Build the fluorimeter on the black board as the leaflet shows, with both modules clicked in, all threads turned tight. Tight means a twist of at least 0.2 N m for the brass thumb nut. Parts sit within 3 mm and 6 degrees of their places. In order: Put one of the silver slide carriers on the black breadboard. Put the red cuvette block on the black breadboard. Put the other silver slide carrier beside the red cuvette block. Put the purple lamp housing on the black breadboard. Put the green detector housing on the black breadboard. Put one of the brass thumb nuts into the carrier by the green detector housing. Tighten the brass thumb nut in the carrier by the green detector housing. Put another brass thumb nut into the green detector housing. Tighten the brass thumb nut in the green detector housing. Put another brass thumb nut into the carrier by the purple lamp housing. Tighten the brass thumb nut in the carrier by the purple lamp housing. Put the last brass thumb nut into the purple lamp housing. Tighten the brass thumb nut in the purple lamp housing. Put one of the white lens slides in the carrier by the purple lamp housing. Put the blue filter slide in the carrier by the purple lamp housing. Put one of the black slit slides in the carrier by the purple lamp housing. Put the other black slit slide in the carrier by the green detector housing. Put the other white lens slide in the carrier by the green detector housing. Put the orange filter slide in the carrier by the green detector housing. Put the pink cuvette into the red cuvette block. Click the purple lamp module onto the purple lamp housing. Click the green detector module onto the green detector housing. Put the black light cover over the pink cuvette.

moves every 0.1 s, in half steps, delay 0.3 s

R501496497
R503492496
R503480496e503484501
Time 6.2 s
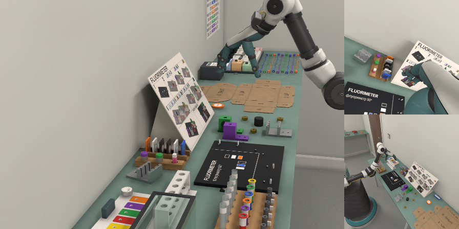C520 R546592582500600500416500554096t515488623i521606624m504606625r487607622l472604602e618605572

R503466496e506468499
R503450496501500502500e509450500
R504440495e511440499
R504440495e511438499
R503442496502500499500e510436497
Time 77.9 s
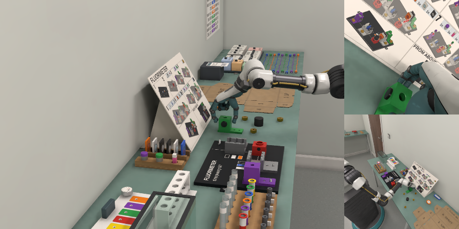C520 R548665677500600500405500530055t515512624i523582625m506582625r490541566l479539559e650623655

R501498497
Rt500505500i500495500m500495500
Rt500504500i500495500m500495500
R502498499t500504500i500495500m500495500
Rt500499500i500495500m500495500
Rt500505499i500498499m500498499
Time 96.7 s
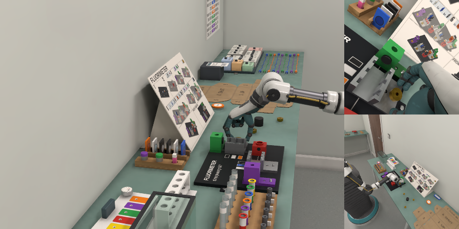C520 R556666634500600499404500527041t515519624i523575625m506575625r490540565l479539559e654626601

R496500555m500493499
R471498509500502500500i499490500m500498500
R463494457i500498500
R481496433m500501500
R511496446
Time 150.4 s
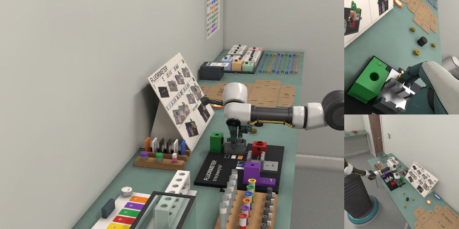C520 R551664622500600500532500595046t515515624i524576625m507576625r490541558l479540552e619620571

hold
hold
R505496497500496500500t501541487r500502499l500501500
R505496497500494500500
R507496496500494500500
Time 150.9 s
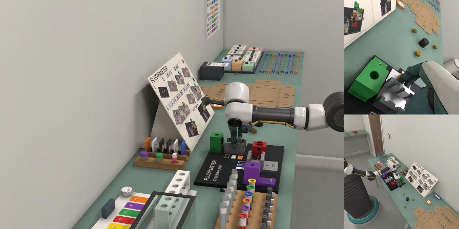C520 R551664622500600500529500596046t517515624i524576625m507576625r490542556l478541551e621621571

R507496496500494500500
hold
hold
hold
R505496497502496499500t498541487
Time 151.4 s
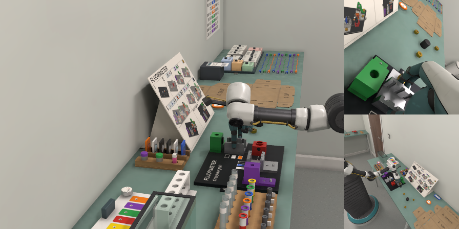C520 R551664622500600500525500597046t519515624i524576625m507575625r490543556l478542551e622622571

R507496496502494499500
R507496496500494500500
R507496496500494500500t496541487
hold
R507496496
hold
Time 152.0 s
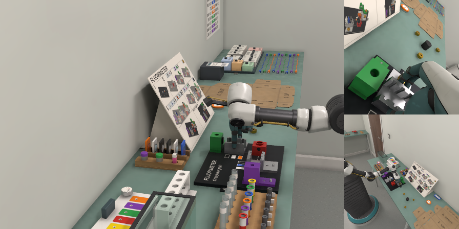C520 R552664622499600500522500597046t519515624i524576625m507575625r490543556l478542551e623623570

hold
R507496496499496498500t494541486
R509496495499494498500
R509496495500492500500
R509496495502492499500t493540487
hold
Rt491540486m500483494
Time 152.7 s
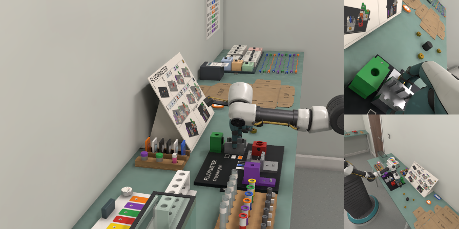C520 R552664622500600500520500598045t520516624i524577625m506575625r490543556l478542551e623623570

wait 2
R506496499500498500500t494521496i499489498m500491498
R504494498500500500500t500499500i500499500m499500500
R502492499t500498500i500502500m500502500
R502488499t500497500i500504500m500504500
R502472499t498493500i500509500m500509500r500499502l500499501
R502454504501496502500t496494500i500506500m500507500r500496504l501498505
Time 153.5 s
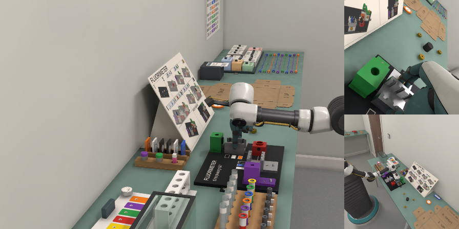C520 R552664622499600500519500598047t520514625i524578625m507576625r490543556l478542551e624624570

R512446526500488500500t496497500i500502500m500504500r500499505l500499503
R526454552500478500500t497501500r500499503l501498503
R542470580500468500500t499503500r499501504l501498503
R549486594500462500500t499502500i500499500
R553492601500458500500r500501503l500500502
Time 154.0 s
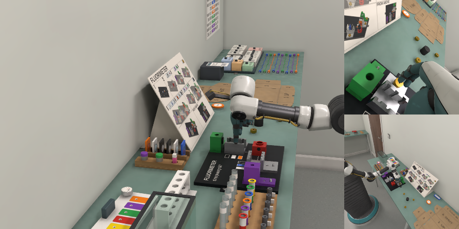C520 R552658623499600500516500599063t517507625i524585626m507584625r490541560l478540554e624624572

R553494601500458500500r500500502l500500502
R550494600500458500500t500501500
R550494600502458499500r500499501l500500501
R551494602502458499500r500499501l500501501
R551496597501460502500
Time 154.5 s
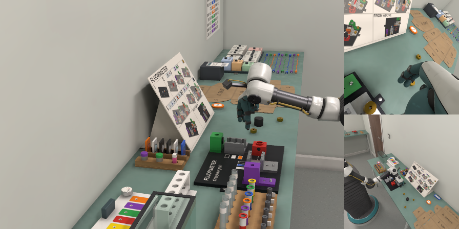C520 R563655644500600500487500599060t515509625i524584626m507584625r490542564l479539558e640626591

R540512576501468502500
R528528551500478500500r500500501
R513528523500490500500
R505512509
hold
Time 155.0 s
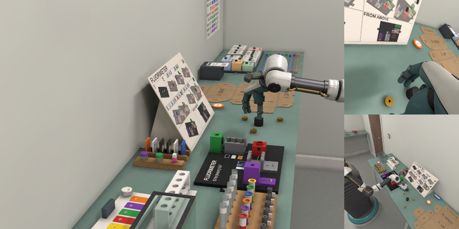C520 R574655667500600500456500590059t515510625i524584626m507584625r490540566l478539560e659618614

hold
hold
hold
R500498496
hold
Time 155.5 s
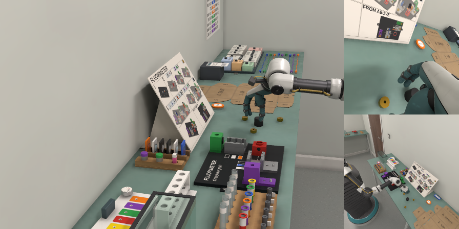C520 R576659671500600500452500588059t515510625i524584626m507584625r490540566l478539560e661617615

hold
hold
R497530495t500506500i500495500m500494500
R494560494t500512500i500489500m500488500
R495578491t500511500i500488500m500488500
R497562495t500502500i500499500m500499500
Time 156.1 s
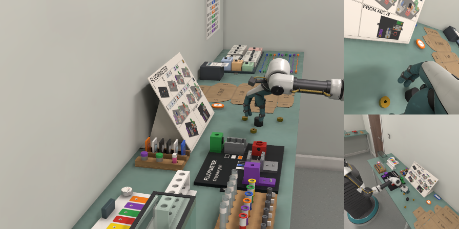C520 R575659671500600500452500588059t515510625i524584626m507584625r490540566l478539560e661617615

R500536496t500507499i500496499m499497499r500500498l501500498
Rt500500499i500498500m500498500r500499500l501500500
R504502498t500507499i500494499m500494499r500500499l500500499
Rt501512498i499492499m500493499r500500497l500500497
Rt501516497i499491498m500492498l501500497
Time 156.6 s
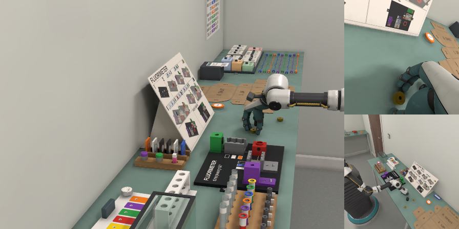C520 R574673670500600500452500588037t515521624i524573625m506573625r490540565l479539559e658622609

R502498499t501514497i499492499m500493498r500500497l501501497
R501496497t501510498i500493499m500494499r500500497l501501498
R501494497m499493499l500500498
Rt500510497i499492498r500500497l500500498
Rt500512497m500493498l500500498
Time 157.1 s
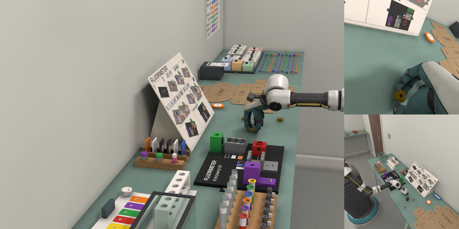C520 R574673670500600500452500588018t516532623i523565624m506565624r490540562l479540556e658622609

Rt500513496i499492498r500501497l500501498
Rt501513496l500501498
hold
Rt501514496m500493497r500501499l500501499
hold
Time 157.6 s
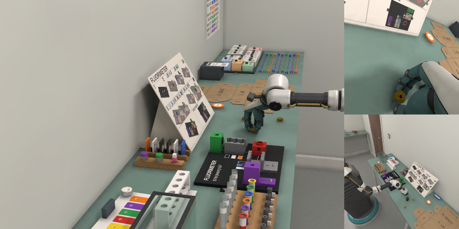C520 R575673670500600500452500588017t516531623i524563625m506564625r490541558l479541552e658622609

hold
Rm499493498r499501499
R501492497
R501486497
R500470496500498500500
R496446493500496500500
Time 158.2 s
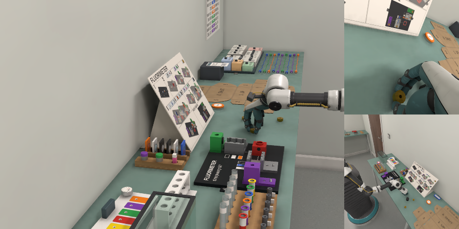C520 R574673670500600500452500588017t516531623i524563625m506563625r490542556l478542551e658622609

R481430483500488500500
R459430463500476500500
R441448446500464500500
R433472436500458500500
R430488436500456500500
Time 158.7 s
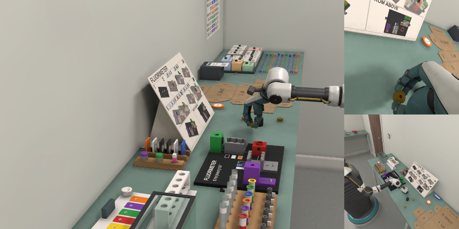C520 R573665669500600500450500586017t516531623i524563625m506563625r490542556l478542551e659620611

R430496436500456500500
R429496437500454500500
R430496436500456500500
R430496436500456500500
R431496437501456502500
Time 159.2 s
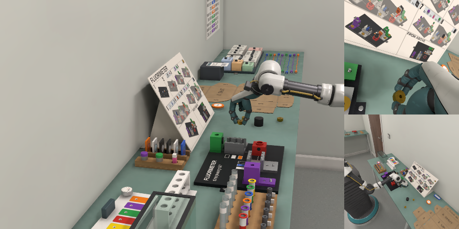C520 R558659655500600500425500566017t516531623i524563625m506563625r490542556l478542551e650621606

R440506444501460502500
R454524454500470500500
R472530470498482501500
R490520485
R498504496501496502500
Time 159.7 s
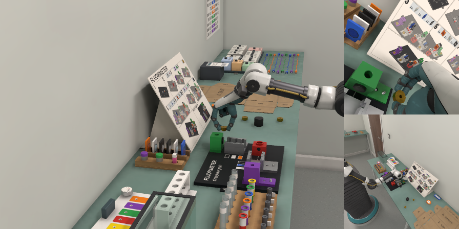C520 R542659641500600500407500536017t516531623i524563625m506563625r490542556l478542551e636620598

hold
hold
R507494501
R509494504503500501500
R509500504
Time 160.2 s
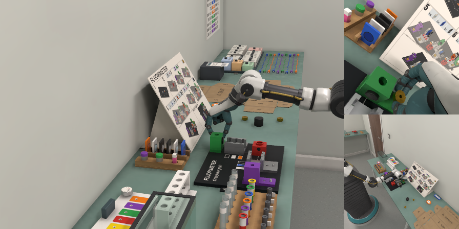C520 R538664638500600500404500528017t516531623i524563625m506563625r490542556l478542551e633620596

R505506502
R504508498502500499500
R501508497
R501506497
R502506499
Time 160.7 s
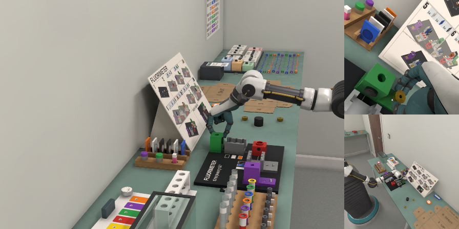C520 R539665639500600501404499528017t516531623i524563625m506563625r490542556l478542551e634620596

hold
hold
hold
R502494499498500501500t501507498i499496499m500496498
R505490497496500500500t499500500i500499500m500499500
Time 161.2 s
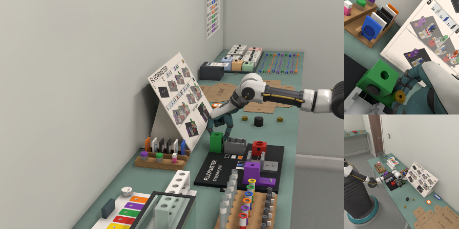C520 R539667639500600502404500527017t516531623i524562625m506563625r490542556l478542551e634620595

R518490483t500498500i500502500m500502500
R530490476t500496500i500504500m500504500
R541494505t500491500i500508500m500509499r500499502l500499501
R537496543i499507499m501504498r501497503l500500503
R512498555t499494501i498503499r500499506l500499503
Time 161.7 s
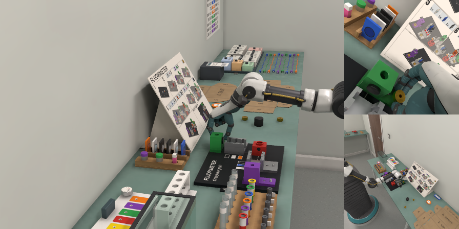C520 R540666638500600500404500527023t516529624i524566625m506568626r490542556l478542551e635621596

R484498536i497495499m501499499r500499504l501498506
R463498479i499496499m500499500r500500503
R467496436i500497500r500500502l500500503
R496496431r500500502l500500502
R527496462r500500502
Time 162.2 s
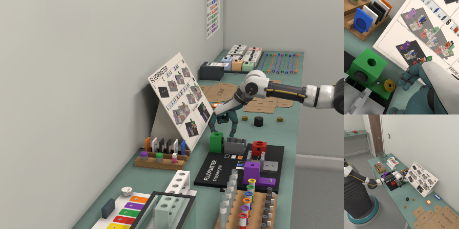C520 R543666645500600499404500527041t515520625i523576625m506575625r490540562l478540556e637619600

R546496521r500500502
R539498563r500500502
R512500567m499492499
R483500539i498492500m500494500
R462494477m500499500
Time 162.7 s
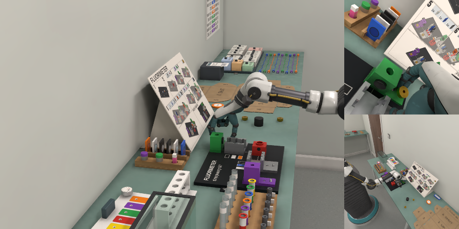C520 R543666638499600500404499527044t515520625i525577625m507581626r490540565l478539559e639623597

R468494433i500499500
R498494430
R528496464
R543496524i500501500
R537498564
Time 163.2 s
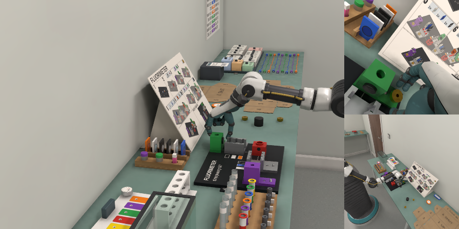C520 R539666638500600499404500527039t515520625i524573625m506574625r490540566l478539559e634620597

R512500567m499492499
R483500539i498492499m500495499
R463496479m500499500
R467494436i500499500
R498494430
